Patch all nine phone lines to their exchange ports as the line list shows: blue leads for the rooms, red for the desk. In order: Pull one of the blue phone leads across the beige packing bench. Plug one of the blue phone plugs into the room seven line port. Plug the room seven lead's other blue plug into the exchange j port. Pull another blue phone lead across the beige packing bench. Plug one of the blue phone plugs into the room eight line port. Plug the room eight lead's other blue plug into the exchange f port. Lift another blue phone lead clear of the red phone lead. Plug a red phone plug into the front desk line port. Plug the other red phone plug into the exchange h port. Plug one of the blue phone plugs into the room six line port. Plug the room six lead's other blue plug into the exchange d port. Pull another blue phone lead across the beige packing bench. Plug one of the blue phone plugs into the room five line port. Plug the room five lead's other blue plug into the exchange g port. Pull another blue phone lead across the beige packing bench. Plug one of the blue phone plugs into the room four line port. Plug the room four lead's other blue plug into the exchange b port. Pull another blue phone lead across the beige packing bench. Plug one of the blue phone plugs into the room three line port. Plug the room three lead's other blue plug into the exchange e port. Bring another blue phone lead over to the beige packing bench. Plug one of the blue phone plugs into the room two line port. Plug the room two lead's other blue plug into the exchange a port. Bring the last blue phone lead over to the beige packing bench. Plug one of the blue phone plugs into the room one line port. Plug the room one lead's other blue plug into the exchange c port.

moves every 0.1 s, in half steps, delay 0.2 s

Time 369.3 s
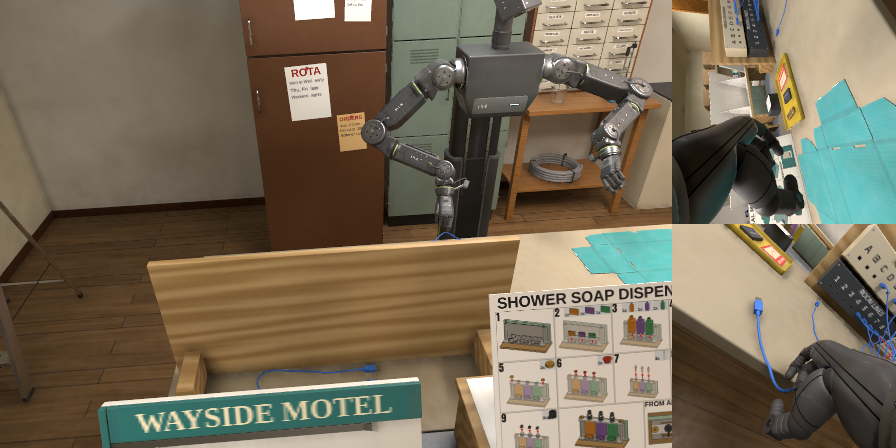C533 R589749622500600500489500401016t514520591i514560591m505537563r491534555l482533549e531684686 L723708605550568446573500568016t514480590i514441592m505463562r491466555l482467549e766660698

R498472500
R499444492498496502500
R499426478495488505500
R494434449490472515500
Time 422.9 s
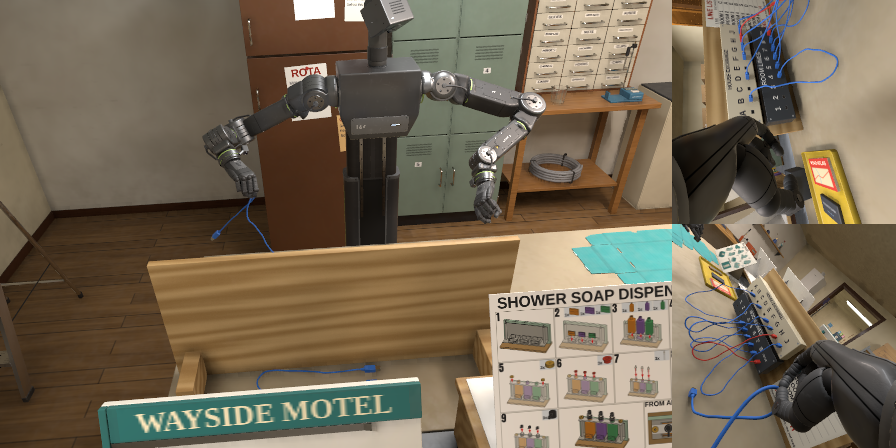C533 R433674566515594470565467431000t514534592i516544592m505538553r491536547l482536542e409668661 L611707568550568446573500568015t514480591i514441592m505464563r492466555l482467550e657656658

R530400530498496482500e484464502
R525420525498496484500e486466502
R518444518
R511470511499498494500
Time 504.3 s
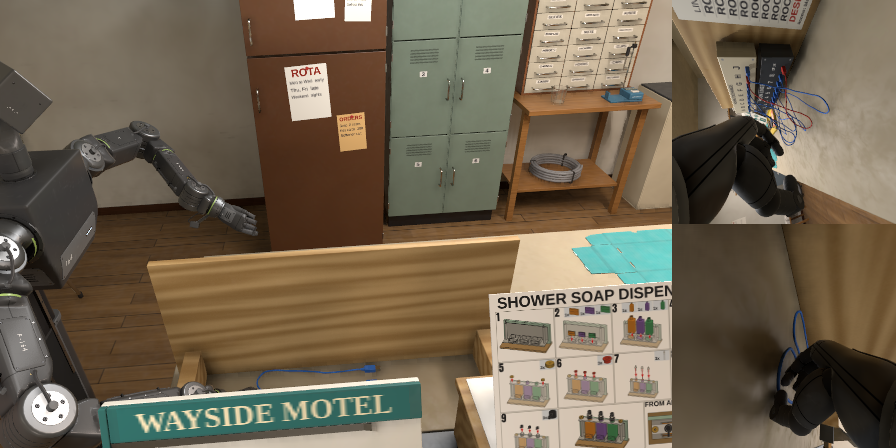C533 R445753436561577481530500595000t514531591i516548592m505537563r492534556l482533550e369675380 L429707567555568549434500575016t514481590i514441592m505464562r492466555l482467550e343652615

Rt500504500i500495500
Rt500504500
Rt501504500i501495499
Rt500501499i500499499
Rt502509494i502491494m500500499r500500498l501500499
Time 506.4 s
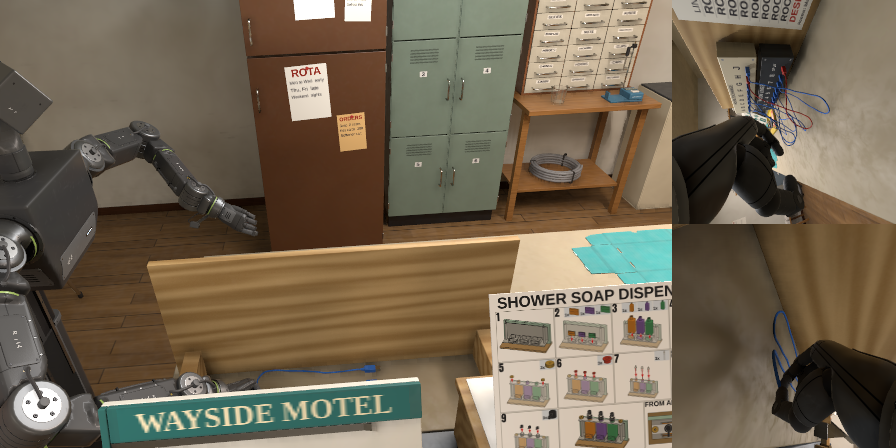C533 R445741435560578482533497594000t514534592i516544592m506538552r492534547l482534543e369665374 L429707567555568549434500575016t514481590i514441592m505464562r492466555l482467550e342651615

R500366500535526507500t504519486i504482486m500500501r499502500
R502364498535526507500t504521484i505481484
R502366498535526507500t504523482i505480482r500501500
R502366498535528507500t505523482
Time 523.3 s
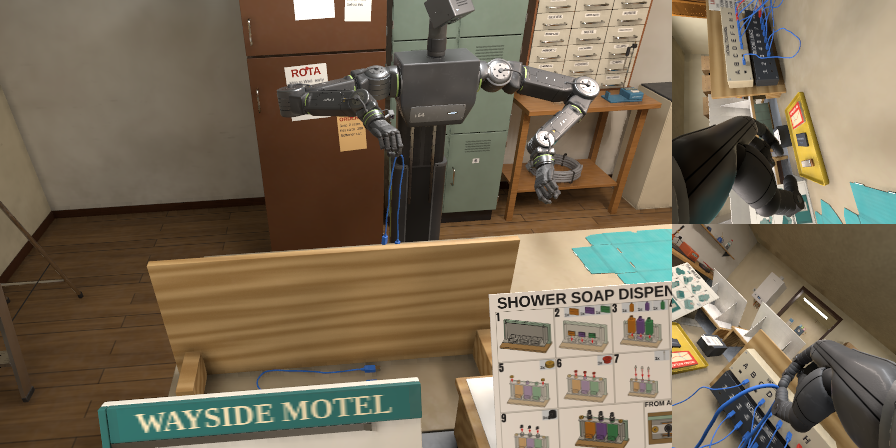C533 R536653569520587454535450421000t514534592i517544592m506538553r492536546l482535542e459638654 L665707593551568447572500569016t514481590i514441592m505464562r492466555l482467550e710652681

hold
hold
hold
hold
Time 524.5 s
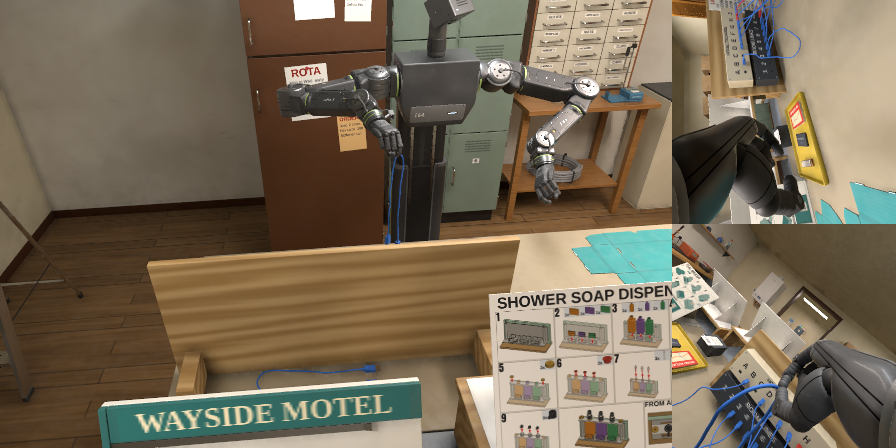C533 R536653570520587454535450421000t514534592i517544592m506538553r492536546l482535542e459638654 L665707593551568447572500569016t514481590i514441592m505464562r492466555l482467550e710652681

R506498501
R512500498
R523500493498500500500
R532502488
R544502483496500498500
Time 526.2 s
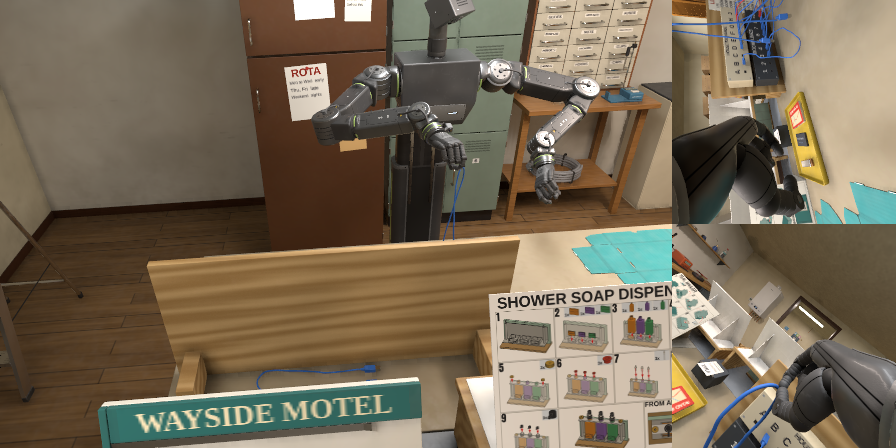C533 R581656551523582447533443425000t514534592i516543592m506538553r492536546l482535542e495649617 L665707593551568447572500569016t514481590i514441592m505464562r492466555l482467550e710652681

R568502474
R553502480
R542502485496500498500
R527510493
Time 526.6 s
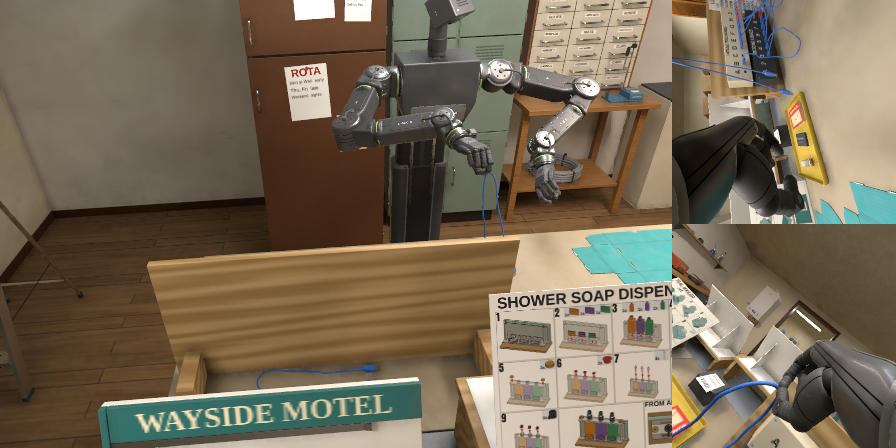C533 R595657545523580445532440427000t514534592i516543592m506538553r492536546l482535542e508650611 L665707593551568447572500569016t514481590i514441592m505464562r492466555l482467550e710652681

R516522502500500500500t504519485i504483486
R502542516504500501500t503515490i503487490m500500499r500501499l500501500
R492562529506500503500t502512492i502489492r500501500
R483576538508500503500
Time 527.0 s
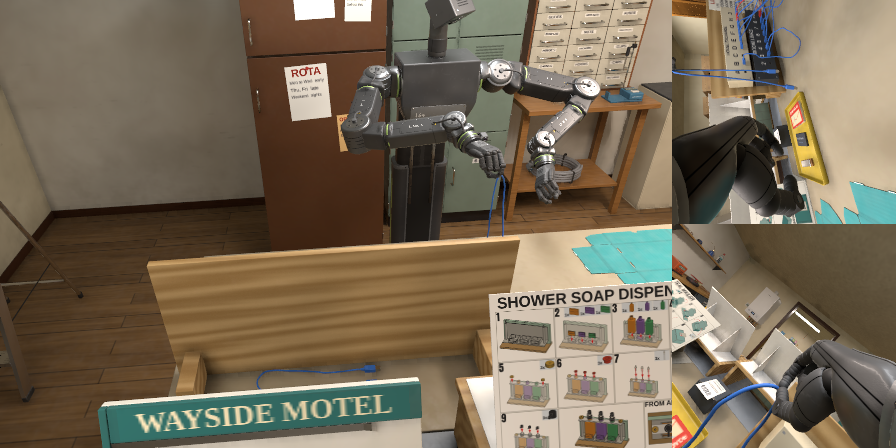C533 R600660544524580444531439427000t514534592i516543592m506538553r492536546l482535542e512653611 L665707593551568447572500569016t514481590i514441592m505464562r492466555l482467550e710652681

R481582542508500503500e475536519
R478584544510500503500m500500501l500499500
R480586546510500503500t502513492
R478588548511500505500
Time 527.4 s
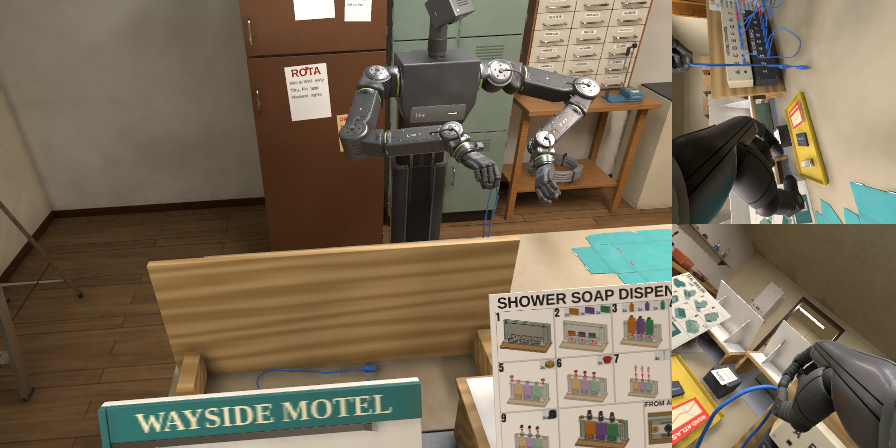C533 R598673550522582448532443424000t514534592i516544592m506538552r492537546l481536542e508660614 L665707593551568447572500569016t514481590i514441592m505464562r492466555l482467550e710651681

R478588550513500506500
R475588557515500506500e475532523
R472588565515500506500e473530525
R469588573517500508500
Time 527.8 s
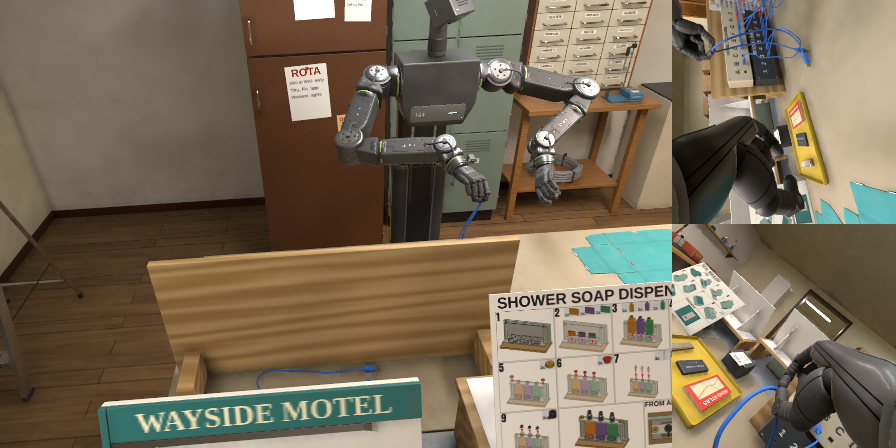C533 R595688558520586454534450421000t514534592i517544592m506538553r492537547l481535542e504667618 L665707593551568447572500569016t514481590i514441592m505464562r492466555l482467550e710651681

R466588578521500509500t502515490i502487490
R464588580521500509500t503517488i503485488
R463588582523498509500t503519486i503483486
R463588582521500509500t504521484i504482485e474522531
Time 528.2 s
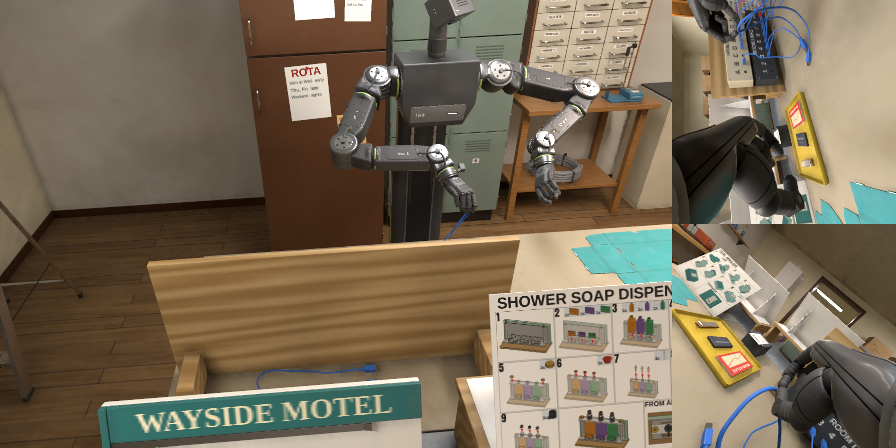C533 R589704571516592463536460416000t514534592i516544592m506538553r492537547l481535542e498672624 L665707593551568447572500569016t514481590i514441592m505464562r492466555l482467550e710652681

R463586582523500511500t505522482i505480483e476520531
R463584582521500509500t505523481i505480482e478520531
R465580582521500509500
R463578582519500508500t504519485i504483486m500500499
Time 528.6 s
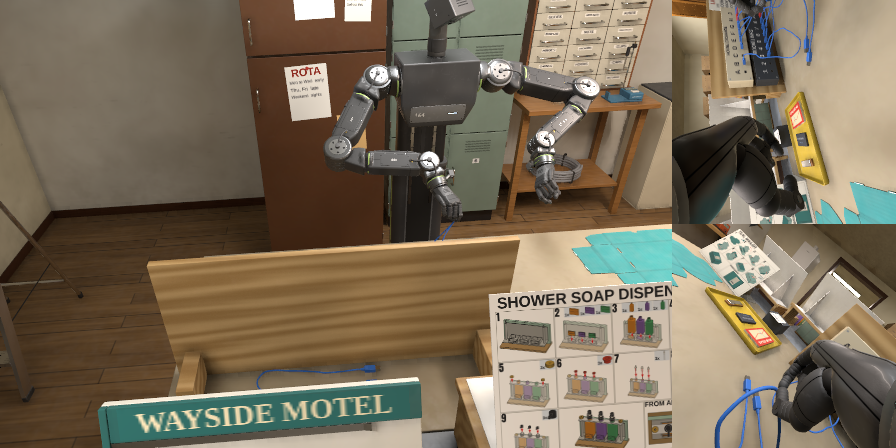C533 R583720585511596475538473412000t514534592i516543592m506538553r492537546l481535542e494676630 L665707593551568447572500569016t514481590i514441592m505464562r492466555l482467550e710651681

R463572582519500508500t503515489i503487490r500500499l500501500
R463570584519500508500t502512492i502489493
R463568584519500508500
R465568582519500508500r500500501l501500500e482514532
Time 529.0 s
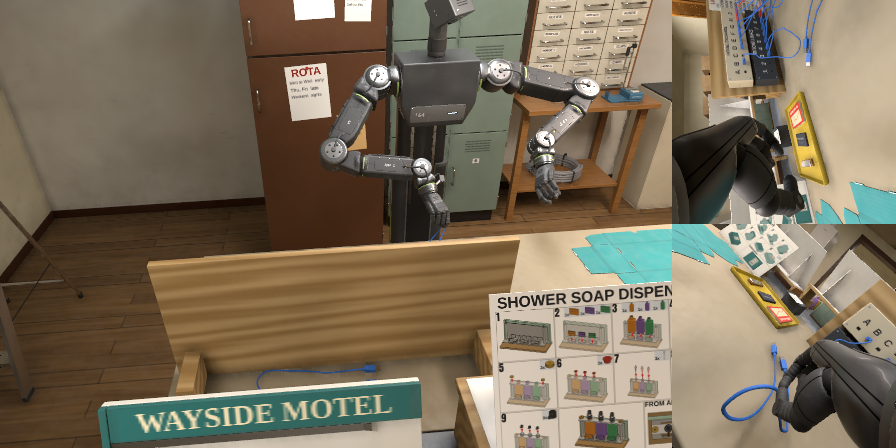C533 R577733599506599486539485409000t514534592i516543592m506538552r492537546l481535542e490681636 L665707593551568447572500569016t514481590i514441592m505464562r492466555l482467550e710652681

R466564578517500506500i502489492e484512528
R474550563513500506500m500500501
R480534544510500503500
R489518525
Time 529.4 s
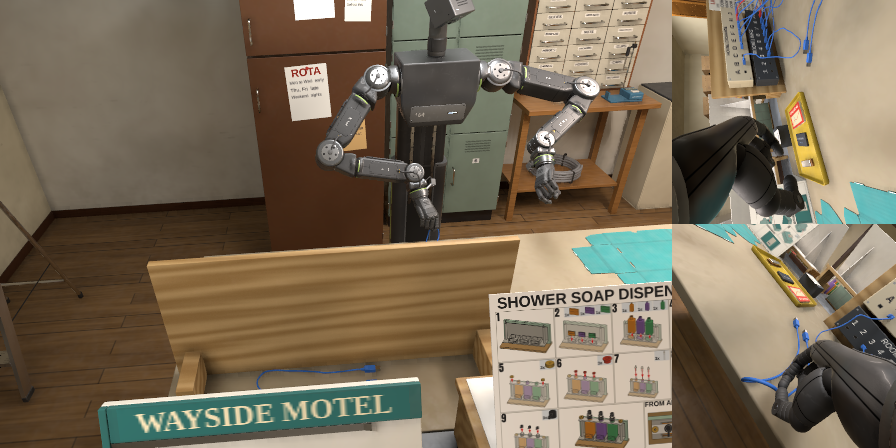C533 R571745613501600497539496408000t514534592i516543592m506538552r492537547l482536542e487683642 L665707593551568447572500569016t514481590i514441592m505464562r492466555l482467550e710652681

hold
hold
hold
Rl500500501
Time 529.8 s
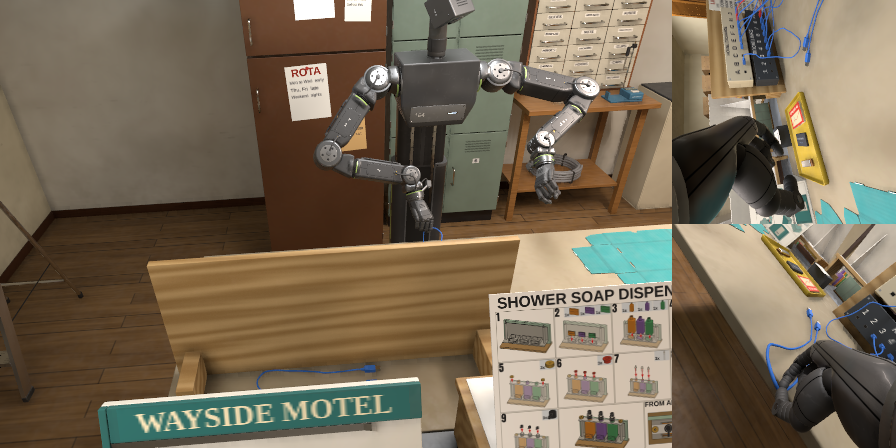C533 R569749618500600500539500408000t514534592i516543592m506538553r492537547l482536542e486684643 L665707593551568447572500569016t514481590i514441592m505464562r492466555l482467550e710652681

Rt501507494i501495495m500499502r500499501
Rt500495499i499507499m500498506r500498505l501498504
Rt500487499i498515500m500499506l501498505
Rt500485500i498516501l501498506
Ri499511500m499500505
Rt500495500r500500502l500499502
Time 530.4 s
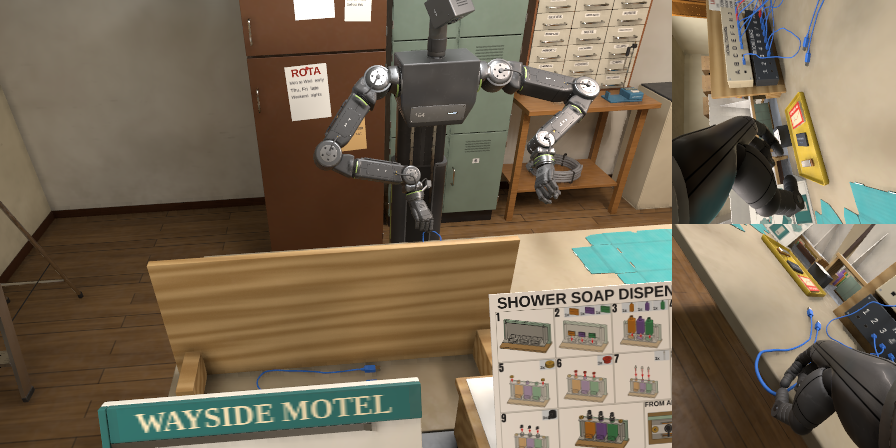C533 R569748618500600500539500408005t514527591i515553592m506536558r492535551l482534547e486684643 L665707593551568447572500569016t514481590i514441592m505464562r492466555l482467550e710652681

Rl500500501
Rl500500501
Ri500499500r500500502
hold
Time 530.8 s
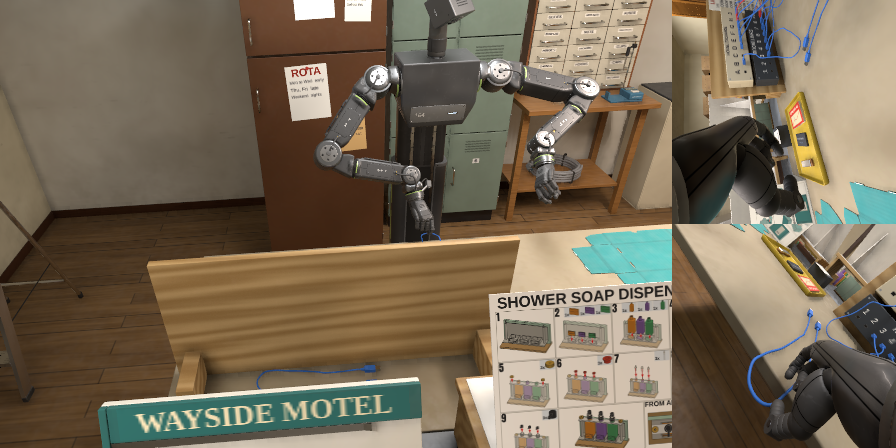C533 R569748618500600500539500408016t514519591i514559591m505536562r492535555l482533550e486684643 L665707593551568447572500569016t514481590i514441592m505464562r492466555l482467550e710652681

hold
R500488502r500499501 L480506501
R498472502 L455514502500502500500
R492444497498498504500 L415530501500504500500
R481420490495494507500 L383544501500504500500
R453412472488486517500e462442483 L359554502500506500500
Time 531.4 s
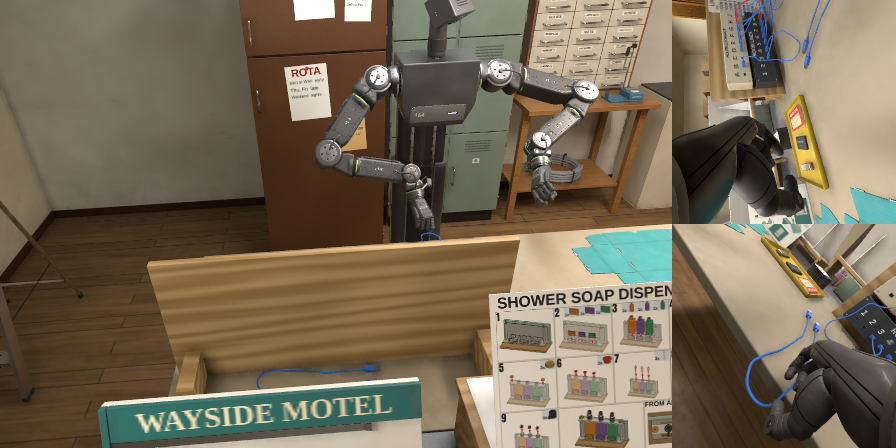C533 R569744618500600500540500408016t514519591i514559591m505536562r492534556l482533550e485682643 L659710593550568447573500569016t514481590i514441592m505464562r492466555l482467550e708657678

R423418452479478526500e447424491 L346558503
R399428437471472535500e437414502 L344556503500506500500
R390436432469470538500 L350554503500506500500
R386440429469470540500 L380542505
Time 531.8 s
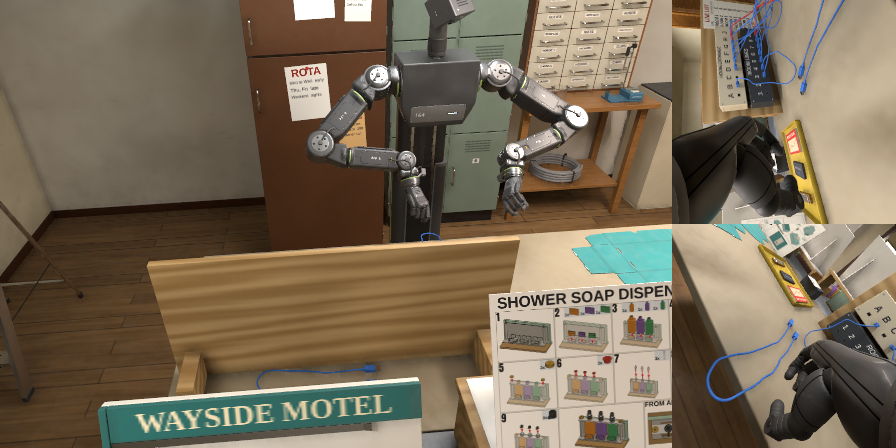C533 R557730610488599488550496413016t514519591i514559591m505536562r492534556l482533550e477671641 L634720592549568446574500567016t514481590i514441592m505464562r492466555l482467550e695677666

R384440429468470542500 L415530505e435548470
R384440429466468542500 L453516504
R386442429466468542500
R390444432469470540500 L496502501500502500500
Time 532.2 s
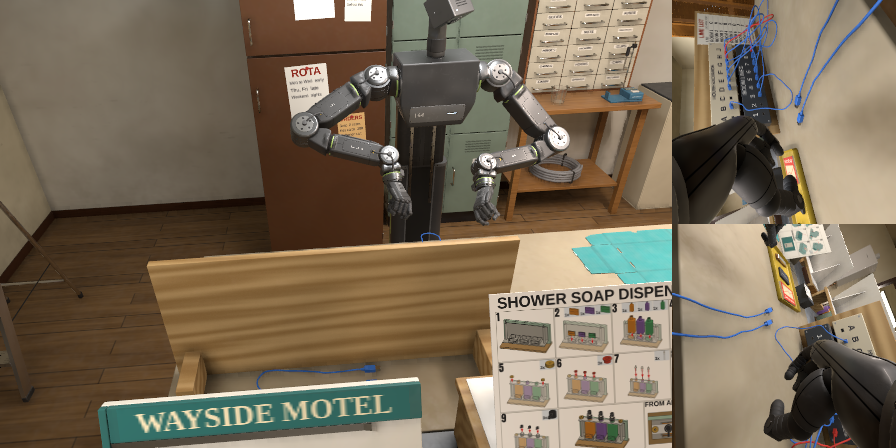C533 R537719596469589466566495425016t514519591i514559591m505536562r492534556l482533550e466657648 L617726592548568445576500565016t514481590i514441592m505464562r492466555l482467550e682688660

R395448436471472537500
R418458449476478529500
R442470464483484520500
R468484482491492511500
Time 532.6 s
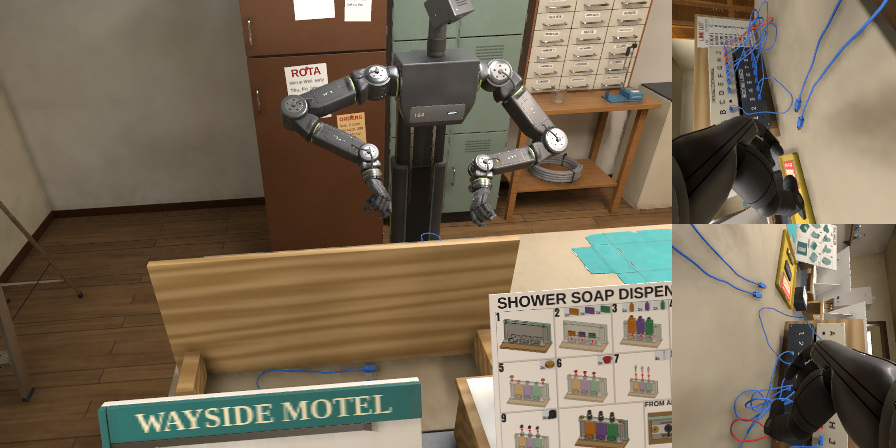C533 R518710584459573445579499439016t514519591i514559591m505536562r492534556l482533550e459648658 L616726592548568444576500565016t514481590i514441592m505464562r492466555l482467550e682688660

hold
R498496500498500502500
hold
hold
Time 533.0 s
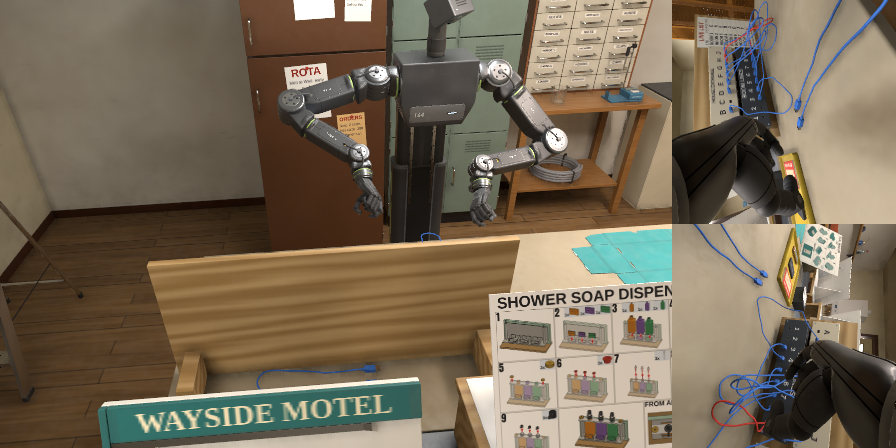C533 R514708581457568441581500442016t514519591i514559591m505536562r492534556l482533550e458646660 L616726592548568444576500565016t514481590i514441592m505464562r492466555l482467550e682688660

hold
hold
R504498502
hold
R504498502 L502498502
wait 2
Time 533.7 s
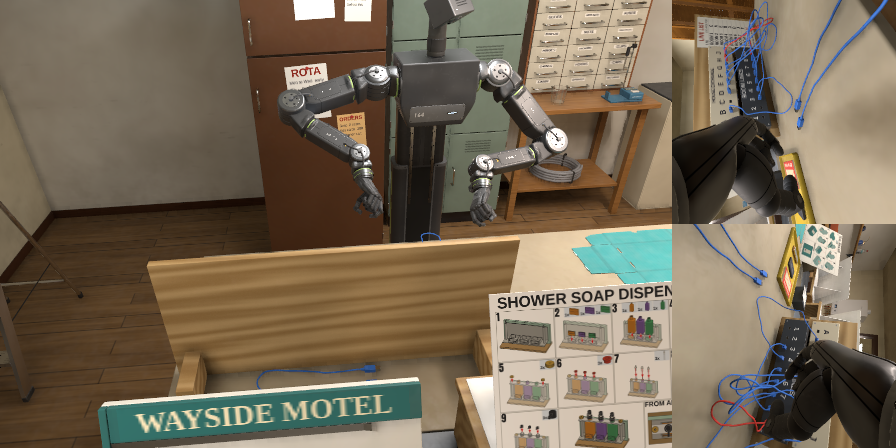C533 R514708581457568441581500441016t514519591i514559591m505536562r492534556l482533550e458646660 L616726592548568444576500565016t514481590i514441592m505464562r492466555l482467550e682688660

hold
B503500495
B513500482
B526499465
B537499450
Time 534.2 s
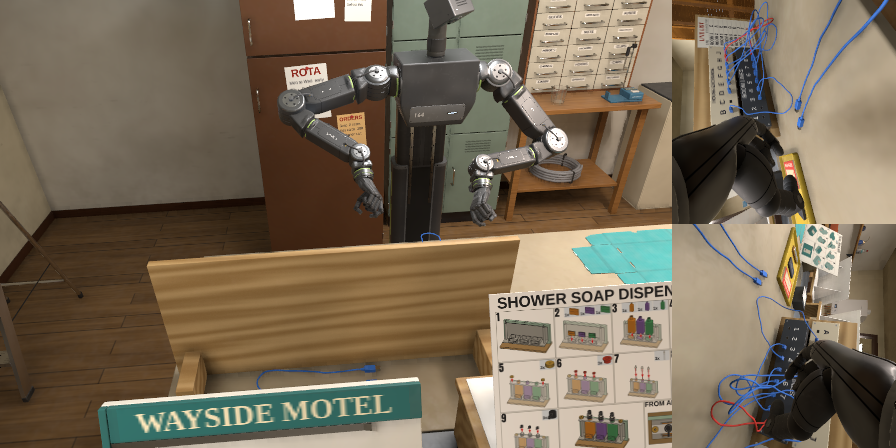C533 R513707582456568441580500441016t514519591i514559591m505536562r492534556l482533550e457646660 L615726591547568444577500564016t514481590i514441592m505464562r492466555l482467550e681688655

B544498440
B546498438
B542498443
B533498454
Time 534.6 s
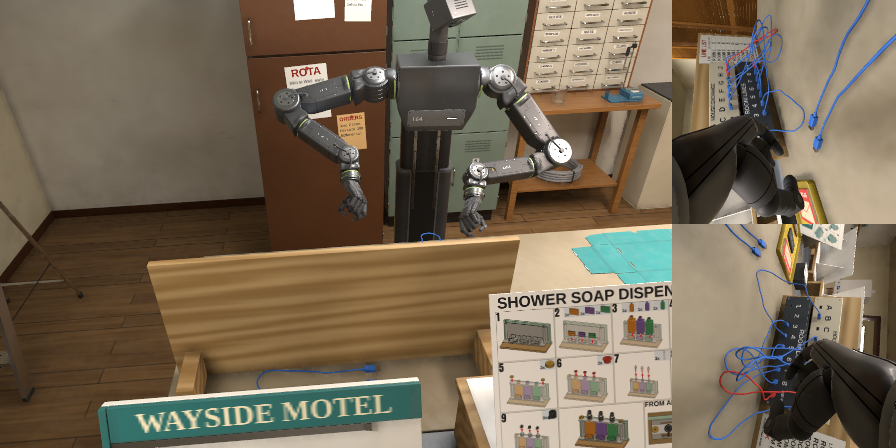C533 R495708577448568449570500429016t514519591i514559591m505536562r492534556l482533550e451646663 L597726571538568437586500551016t514481590i514441592m505464562r492466555l482467550e672688622

B521499471
B508500489
hold
hold
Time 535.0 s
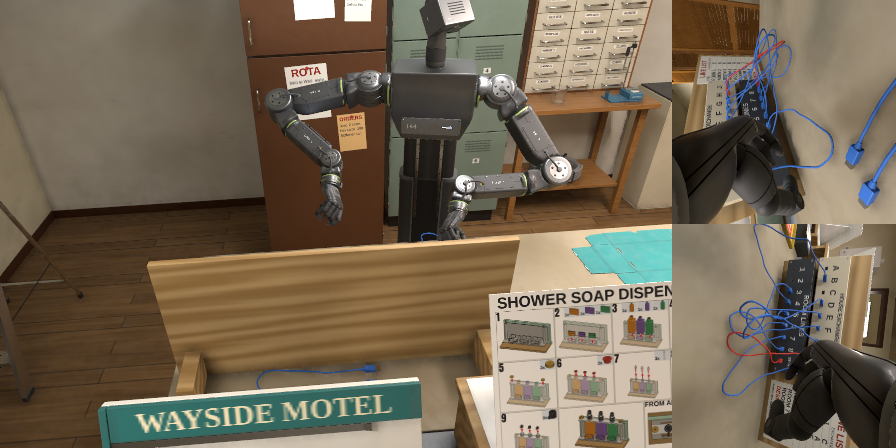C533 R481708575443568455562500421016t514519591i514559591m505536562r492534556l482533550e448646667 L581726557530568434591499541016t514481590i514441592m505464562r492466555l482467550e664688605

hold
hold
hold
hold
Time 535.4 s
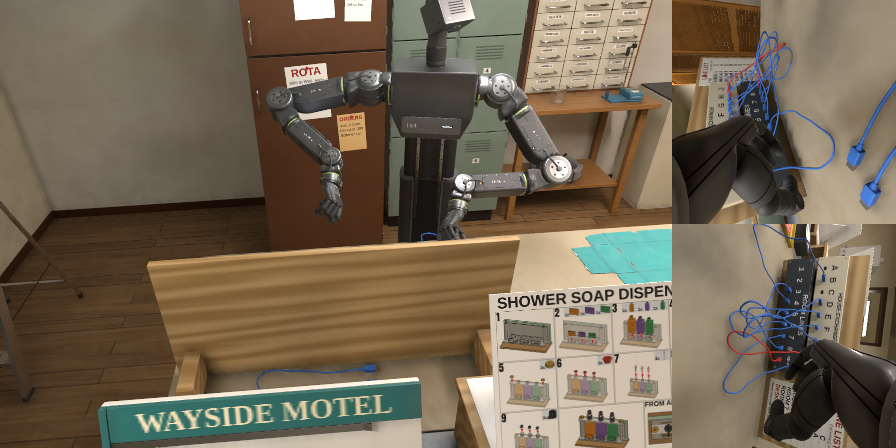C533 R482707576442568455562500421016t514519591i514559591m505536562r492534556l482533550e448646666 L582726558530568433591500541016t514481590i514441592m505464562r492466555l482467550e664688605

hold
hold
hold
hold
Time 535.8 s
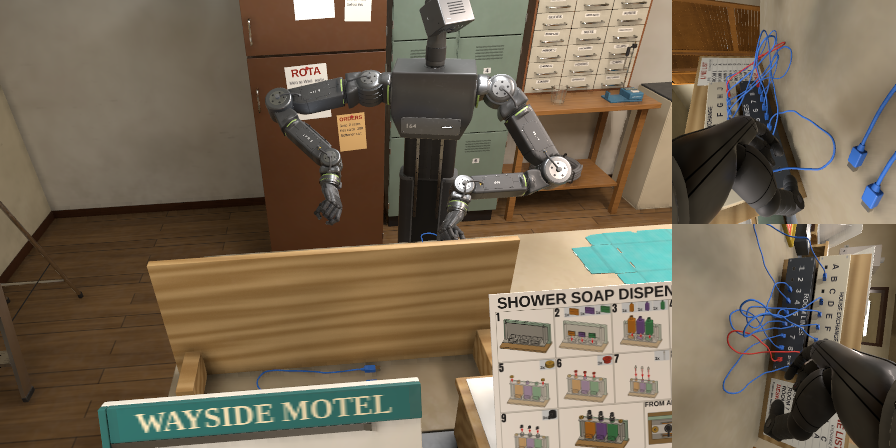C533 R481708576442568455562500421016t514519591i514559591m505536562r492534556l482533550e448646666 L582726558530568433591500541016t514481590i514441592m505464562r492466555l482467550e664688605

L502508500
L502520502
L504540502
L504558502
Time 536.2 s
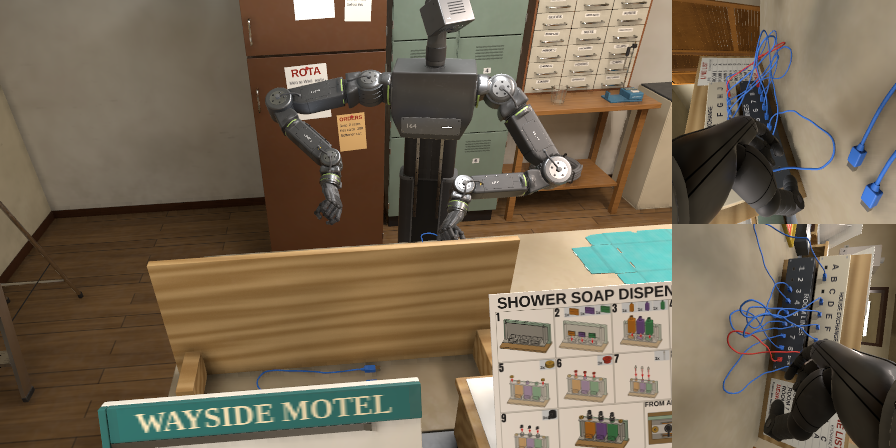C533 R481708575442568455562500421016t514519591i514559591m505536562r492534556l482533550e448646666 L582727558531568434591500541016t514481590i514441592m505464562r492466555l482467550e664688605

L506568501
L506570503
L504558502
L504542502
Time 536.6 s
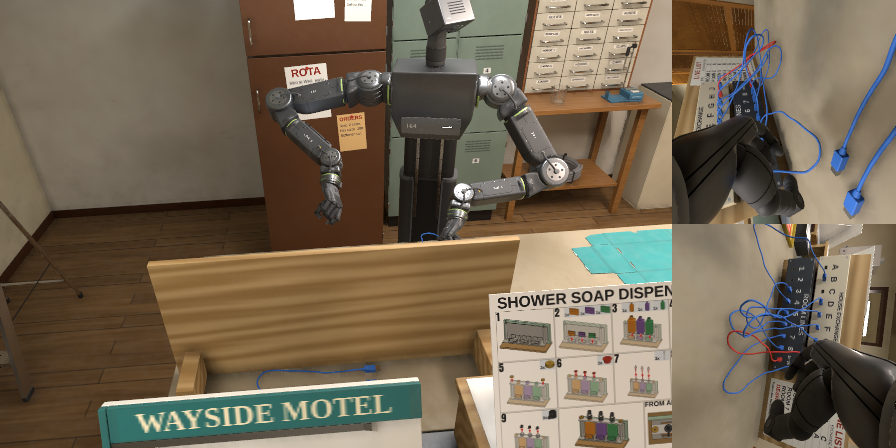C533 R481708576442568455562500421016t514519591i514559591m505536562r492534556l482533550e448646666 L582737558531568434591500541016t514481590i514441592m505464562r492466555l482467550e663691608

L502522502
hold
hold
hold
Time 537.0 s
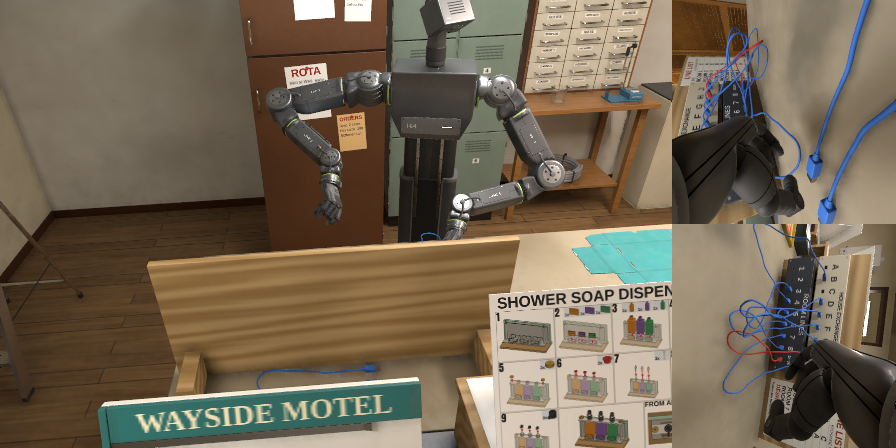C533 R481708576442568455562500421016t514519591i514559591m505536562r492534556l482533550e448646666 L583744558531568433591500541016t514481590i514441592m505464562r492466555l482467550e662693610

L504510497500496502500
L507522493500494502500
L507538491500492502500e486510502
L507546491500492500500
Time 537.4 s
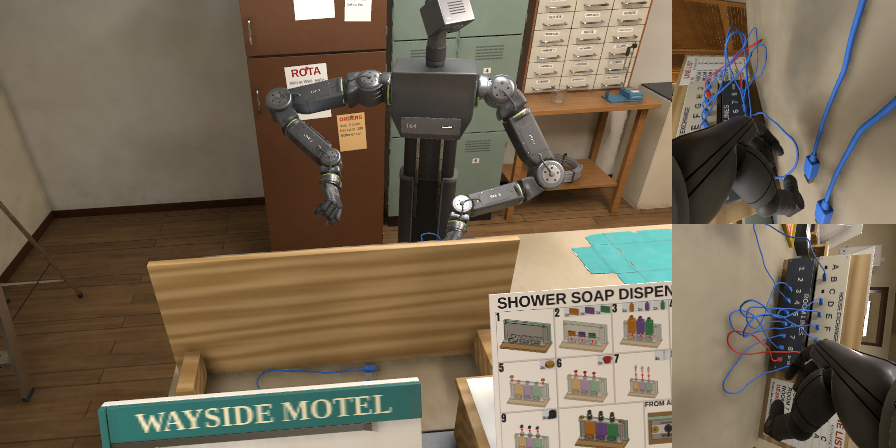C533 R481708576442568455562500421016t514519591i514559591m505536562r492534556l482533550e448646666 L583746557531568434590500543016t514481590i514441592m505464562r492466555l482467550e661694610

L507540493
L504528497
hold
L502504502
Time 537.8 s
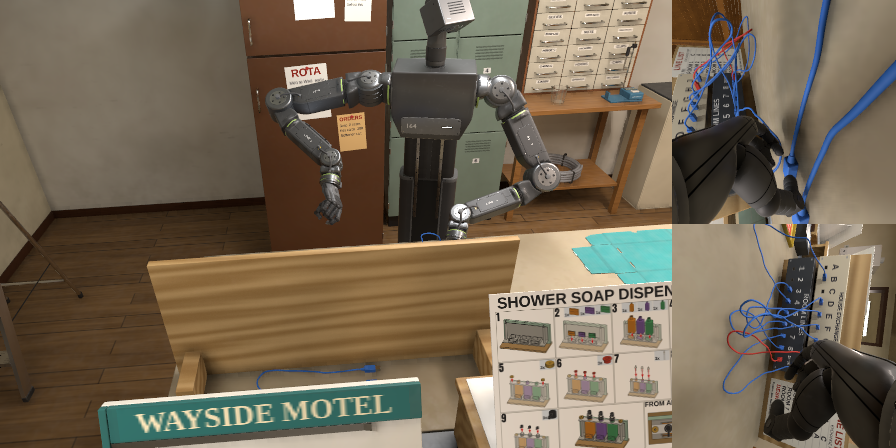C533 R481708576442568455562500421016t514519591i514559591m505536562r492534556l482533550e448646666 L584753556534568435589500546016t514481590i514441592m505464562r492466555l482467550e659695611

hold
hold
hold
Lt500495500i500505500
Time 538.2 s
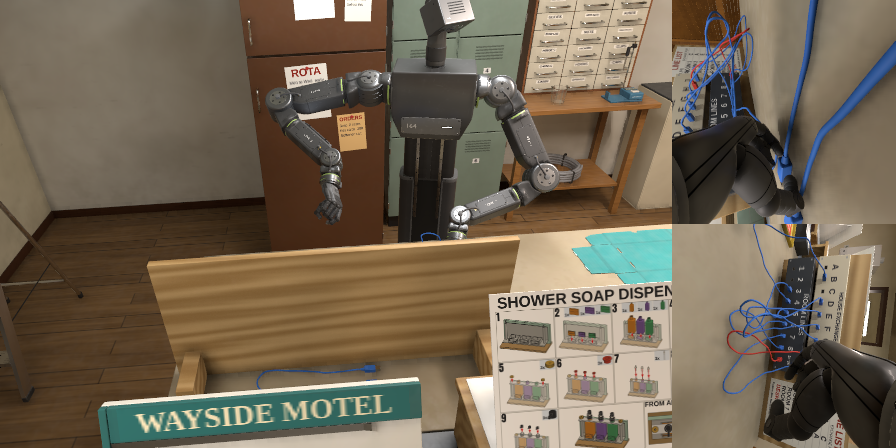C533 R481708576442568455562500421016t514519591i514559591m505536562r492534556l482533550e448646666 L584753556533568435589500546016t514481590i514441592m505464562r492466555l482467550e659696611

hold
Li500505500
Li501505500
Li501505500
Lt501498500i501505500
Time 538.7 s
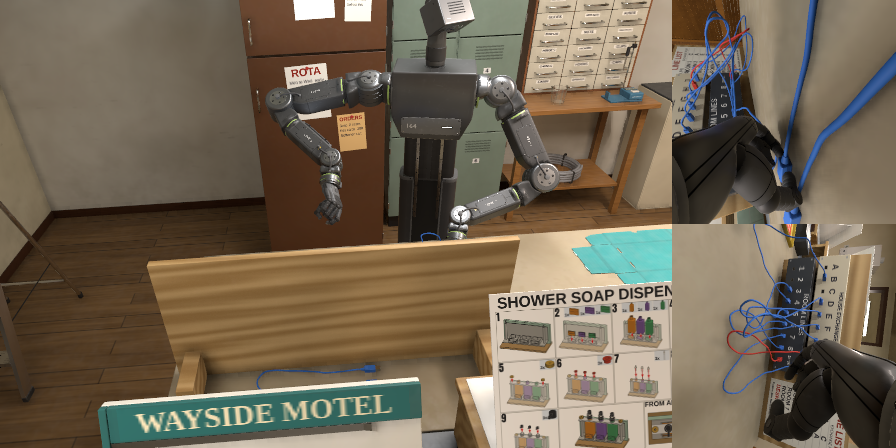C533 R481708576442568455562500421016t514519591i514559591m505536562r492534556l482533550e448646666 L584753556534568435589500546009t514476590i514445592m505464562r492466555l482467550e659696611

Lt500497500i500504500
Lt500497500
Lt501497498i501505497
Lt502488494i503513492m500500498r500500498l500500498
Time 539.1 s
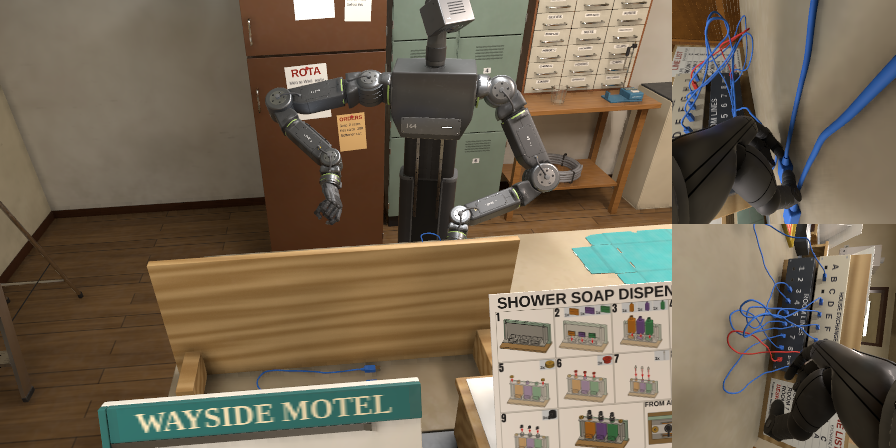C533 R481708576442568455562500421016t514519591i514559591m505536562r492534556l482533550e448646666 L584753556533568435589500546005t514475591i515450592m505464562r492466555l482467550e659696611

Lt502484491i503517489m501500497l501500498
Lt501489495i502512494r500500497
Lt501490496i502511495m500500497l501499498
Lt501489495i501512493m500500497r500500498
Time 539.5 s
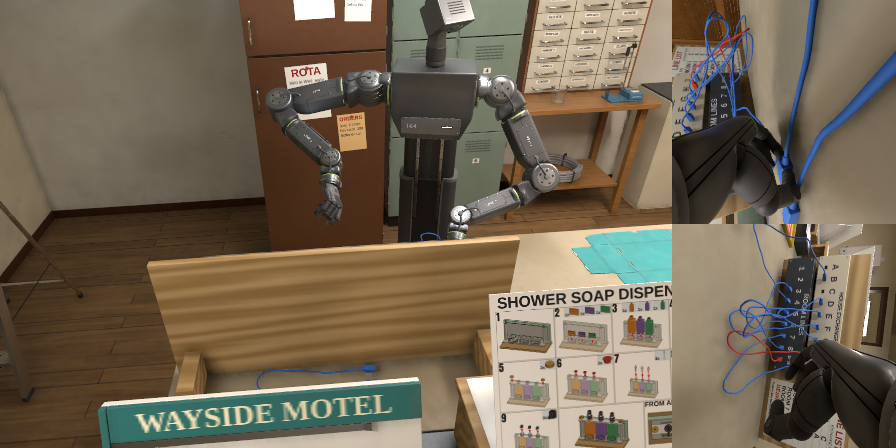C533 R481708576442568455562500421016t514519591i514559591m505536562r492534556l482533550e448646666 L584753556534568435589500546004t515474590i515451592m505464560r492466554l482467549e659696611

Lt502487494i502513492r500500498l500500498
Lt501490496i500511494m500500497r500500498l500500498
Lt502488495i498511494r500500498
Lt501489495i502511494m500500498r500500498l500500498
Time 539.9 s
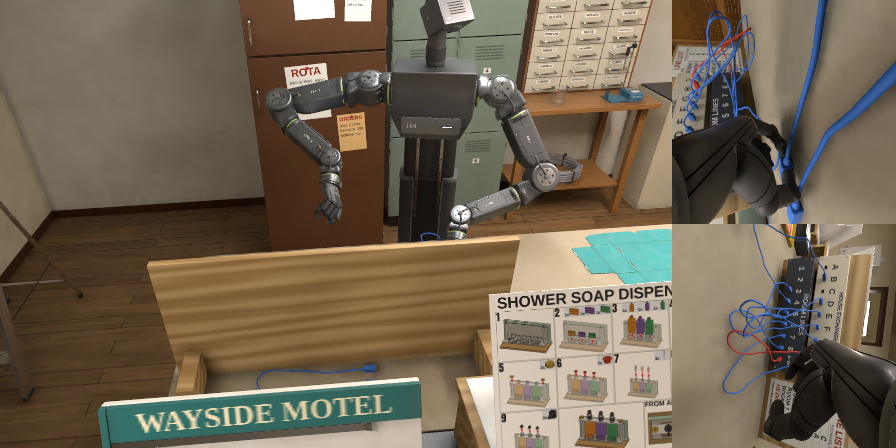C533 R481708576442568455562500421016t514519591i514559591m505536562r492534556l482533550e448646666 L584753556533568435589500546004t514474590i518451592m505464557r492466551l483467546e659696611

Lt501491496i502510495m500499498r500500498
L502494500t501492497i502508496r499500498l500499498
L502484502t501491496i501510495r499499498
L495460495500502500500t501493497i501508496m500499499
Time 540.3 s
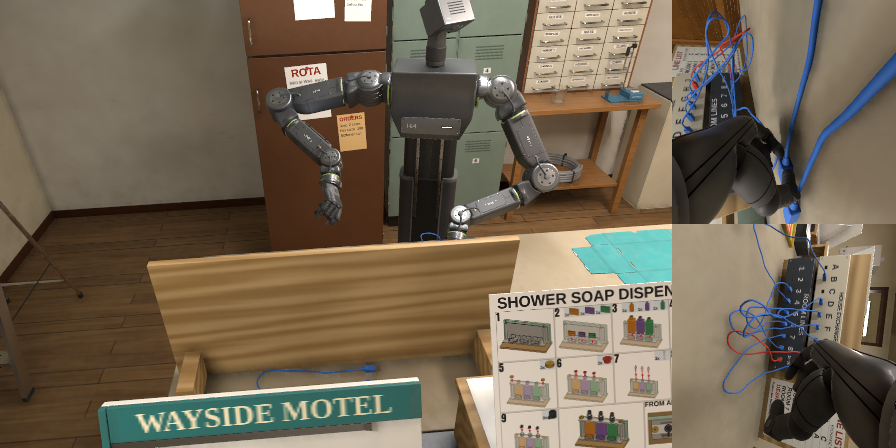C533 R481708576442568455562500421016t514519591i514559591m505536562r492534556l482533550e448646666 L584753556533568435589500546004t514474591i516451592m505463554r492466549l482467544e659696611

L486434484500508500500l500499499
L465426459498518500500r500499499
L438436430498532500500
L417450405500544500500r500499499e458454418
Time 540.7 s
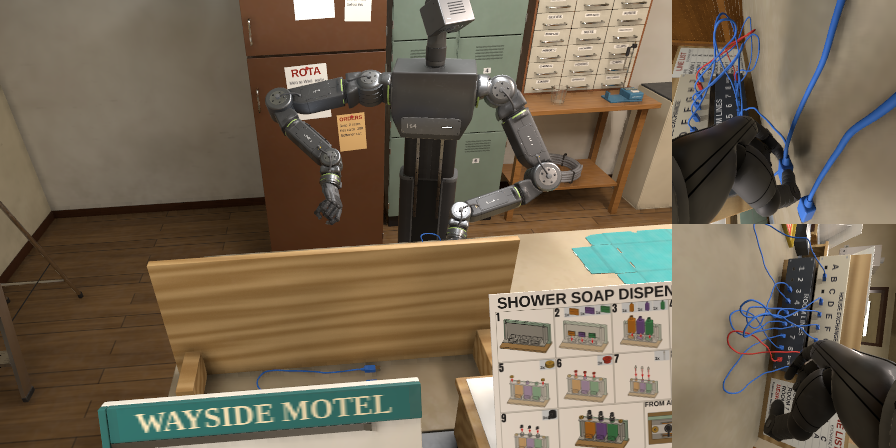C533 R481708576442568455562500421016t514519591i514559591m505536562r492534556l482533550e448646666 L582746554532568434590500544005t514474591i515451593m505462553r491465547l482465543e660693608

L407458391500550500500t501492497r500499500e445442408
L415464388500546502500t501488495i502512493m500500501l500500501e441438412
L435474389500536502500t502483491i504517489r500500501
L461484396500524502500t503480489i503519486
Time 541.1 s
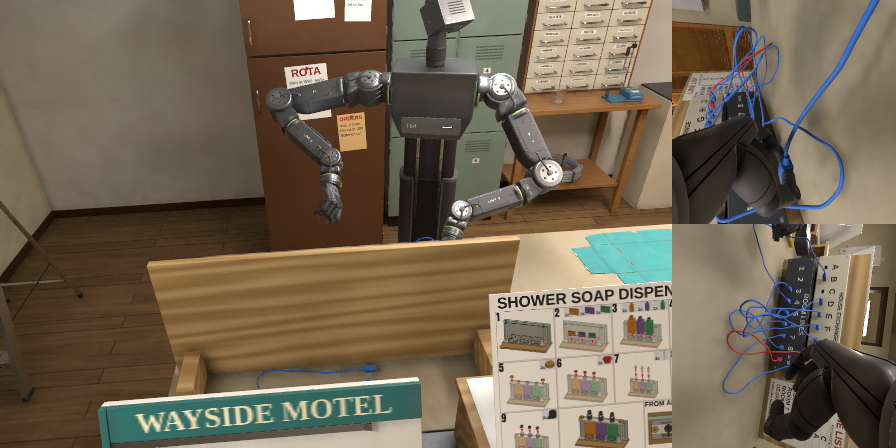C533 R481708575442568455562500421016t514519591i514559591m505536562r492534556l482533550e448646666 L568738538515568428598499520005t514474591i515451593m505462553r492464547l482465542e651684593

L482494403t504478487i501520484
L497500411500506502500t505477486i504522483m500500499r500499499l500500499
L504504418
L507504430t504477485
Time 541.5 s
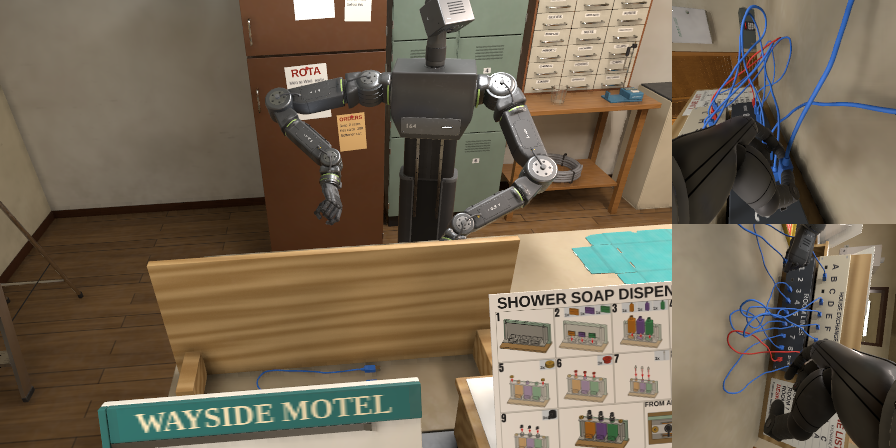C533 R481708576442568455562500421016t514519591i514559591m505536562r492534556l482533550e448646666 L561735520505568427600500507005t514474591i515451593m505462553r492464548l481465543e642677584

L505502448
L504498468
L504498486
Lt502481488i504518486
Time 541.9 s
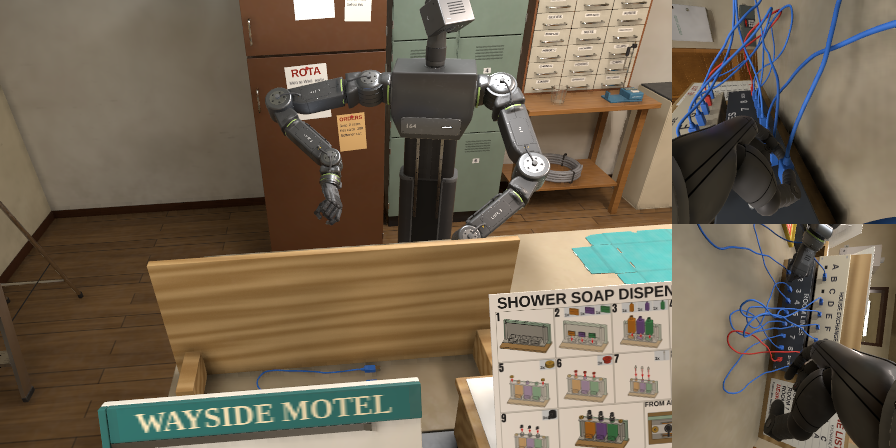C533 R481708575442568455562500421016t514519591i514559591m505536562r492534556l482533550e448646666 L561736508504568427600500506005t515474591i515451593m505462552r492463547l481465542e636673581

Lt501485492i503514491m500500499r500500499
Lt501488494i502512493
hold
hold
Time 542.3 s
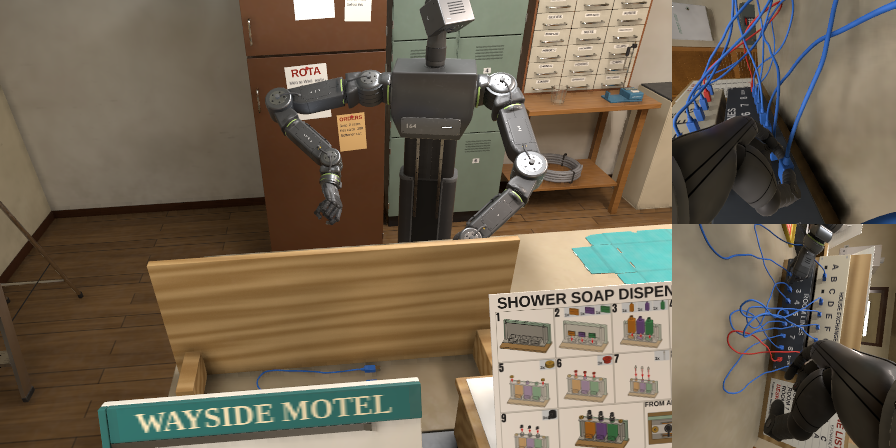C533 R481708576442568455562500421016t514519591i514559591m505536562r492534556l482533550e448646666 L561736507504568427600500506005t515474591i515451593m505462552r492463546l481465542e635673581

hold
L503498504
hold
Lt504488494i497512492m500500501r500500501
